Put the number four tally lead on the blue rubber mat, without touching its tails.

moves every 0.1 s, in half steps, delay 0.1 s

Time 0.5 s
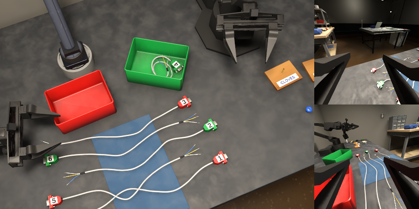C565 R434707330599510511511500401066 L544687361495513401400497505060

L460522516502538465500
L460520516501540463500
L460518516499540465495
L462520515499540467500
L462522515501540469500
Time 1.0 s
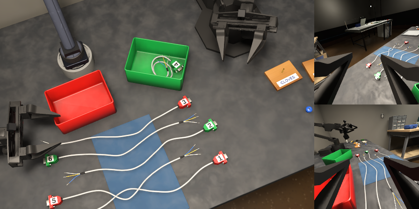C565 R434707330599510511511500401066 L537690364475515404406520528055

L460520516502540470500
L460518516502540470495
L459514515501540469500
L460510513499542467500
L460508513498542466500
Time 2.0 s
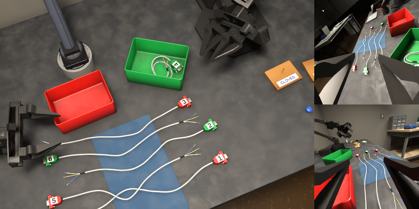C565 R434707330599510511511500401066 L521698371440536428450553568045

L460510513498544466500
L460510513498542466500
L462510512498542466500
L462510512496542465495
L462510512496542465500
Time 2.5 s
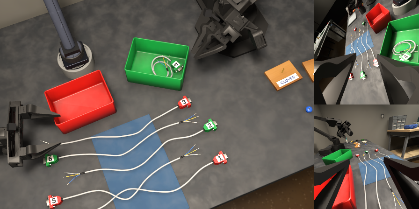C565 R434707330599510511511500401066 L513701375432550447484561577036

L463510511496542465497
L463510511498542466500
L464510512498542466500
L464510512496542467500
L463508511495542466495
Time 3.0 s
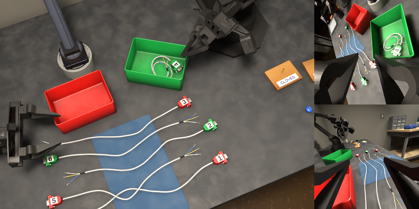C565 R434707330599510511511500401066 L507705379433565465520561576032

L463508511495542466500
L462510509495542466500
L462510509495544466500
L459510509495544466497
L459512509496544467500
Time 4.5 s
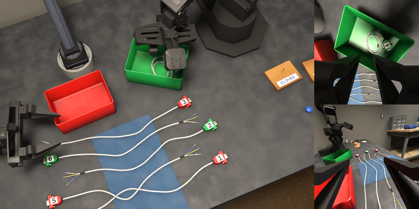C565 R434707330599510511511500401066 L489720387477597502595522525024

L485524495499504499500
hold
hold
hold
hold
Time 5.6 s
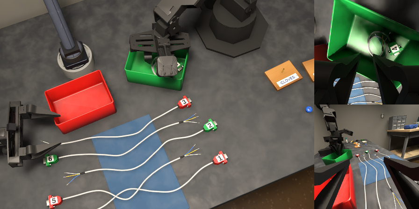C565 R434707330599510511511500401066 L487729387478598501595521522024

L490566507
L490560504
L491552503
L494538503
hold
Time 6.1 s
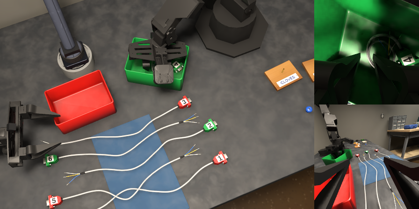C565 R434707330599510511511500401066 L485740388479598500596520521024

hold
L500506503500502500476
hold
hold
L500504503500500500500
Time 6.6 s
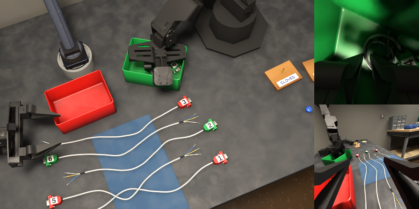C565 R434707330599510511511500401066 L485742388479598500596521520008

hold
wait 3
L504482501
L506458500
L508426500
L503394494
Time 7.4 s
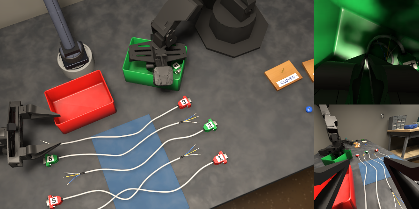C565 R434707330599510511511500401066 L486741389480598502596519521003

L499374487497494508500
L497364486497486511500
L497366486500476514500
L496370487502464517500
L496378490504458518500
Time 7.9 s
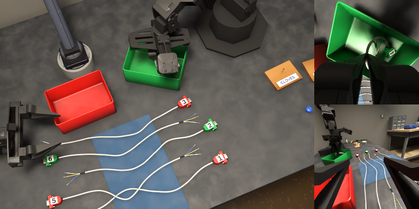C565 R434707330599510511511500401066 L487721388479598503594519529003

L495384491505454520500
L495388491505454523500
L495390491505452523500
L495392491505452523500
L495396491505452523500
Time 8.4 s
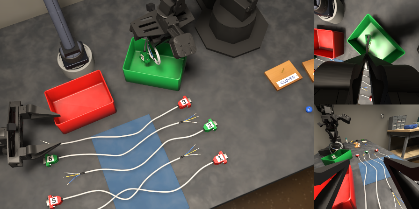C565 R434707330599510511511500401066 L487705387470596502580524555003

L493408484504452521500
L491420473505452520500
L484438457505452520500
L478452446507452521500
L473468434507452521500
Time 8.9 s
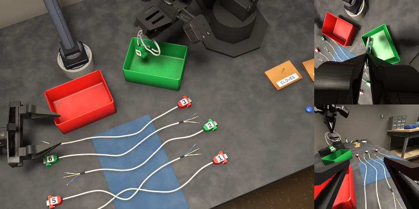C565 R434707330599509511511500401066 L486692384461592496555526579003

L468484423508452520500
L465492417510452519500
L463498416510452519500
L463500416510452519500
L462502417508452517500
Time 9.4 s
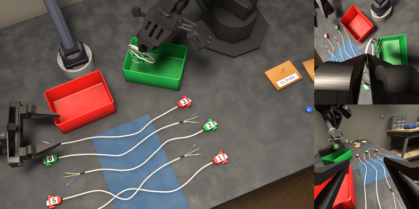C565 R434707330599509511511500401066 L480690372454588489525525594003

L463510421508452517500
L465518426508450517500
L470532432508450520500
L474542439508452520500
L478556446510452519500
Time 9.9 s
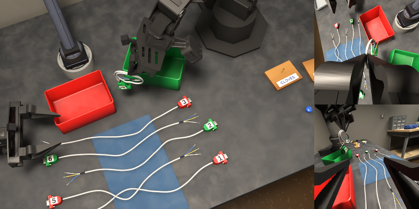C565 R434707330599509511511500401066 L474694358450584480490518598003

L484570454511452517500
L487576457512452516500
L487580460511452514500
L487584457511454514500
L490588455510458513500
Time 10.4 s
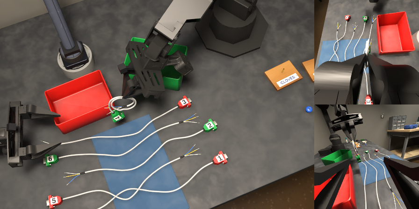C565 R434707330599509511511500401066 L471707349449580469458508590003

L500586442508468509500
L508580431508478503500
L519572421507486499500
L520558414504492496500
L520548411503496494500
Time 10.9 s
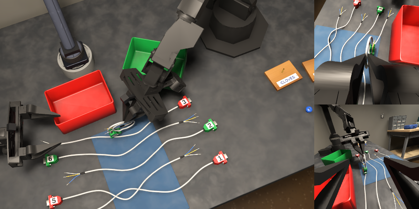C565 R434707330599509511511500401066 L471724339453581465440500580003

L522542413503496494500
L523536420503498494500
L524532427503498494500
L523526434501500496500
L521522441501500496500
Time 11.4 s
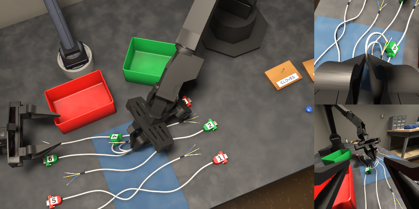C565 R434707330599509511511500401066 L476734325457584467439500579003

L515512455
hold
hold
hold
hold
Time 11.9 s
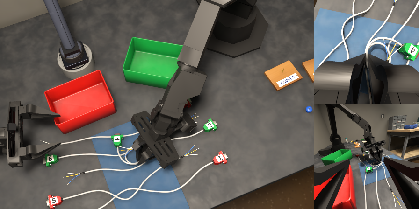C565 R434707330599509511511500401066 L479738319459586469439500579003

hold
L499488490496500501514
hold
hold
hold
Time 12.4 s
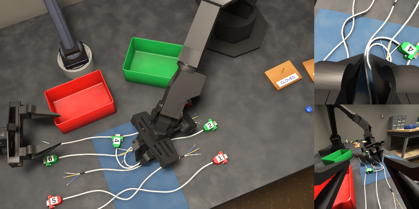C565 R434707330599509511511500401066 L479738319459586469439500579016

L499478490
L497460489
L497432491
L499398493
L504366501491500503511
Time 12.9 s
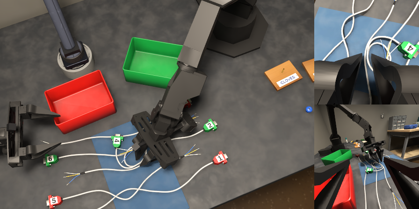C565 R434707330599509511511500401066 L479738319460587470439499579017

L514344514
L528342537489500505526
L538352560
L551368582490500504522
L555384592
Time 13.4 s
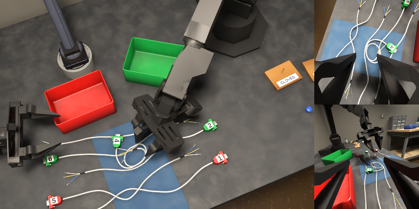C565 R434707330599509511511500401066 L482719324460587470439499579044

L553396587493498504514
L548410573494498503500
L537428553
L525448532
hold
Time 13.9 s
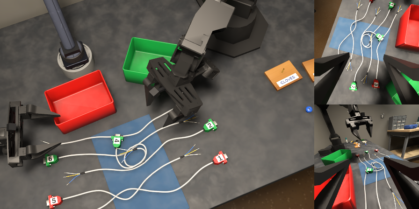C565 R434707330599509510511500401066 L491704339460587470439500579066

hold
hold
hold
hold
hold
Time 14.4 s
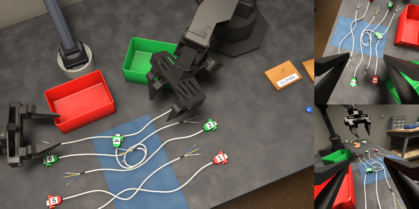C565 R434707330599509511511500401066 L492703341460587470439500579066

hold
hold
hold
hold
hold
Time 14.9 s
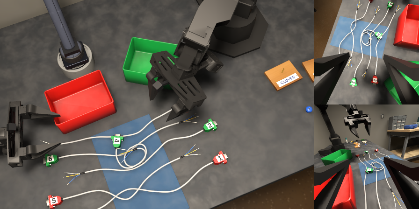C565 R434707330599509511511500401066 L492703341460587470439500579066

done
